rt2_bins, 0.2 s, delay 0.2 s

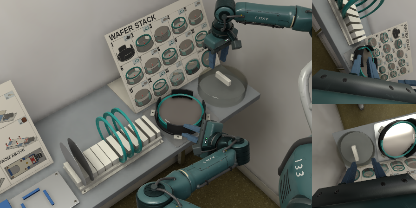R 535 -333 1041, 1 1 -100, 24 97 1, 44. L 474 -67 971, 90 -15 -41, 23 -63 74, 18. Base. Camera 83 564 1920, 42 -52 -74, -79 -61 -2

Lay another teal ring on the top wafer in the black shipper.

0 128 128 128 128 128 128 153 133 145 129 153 115 117 213 128 128 128
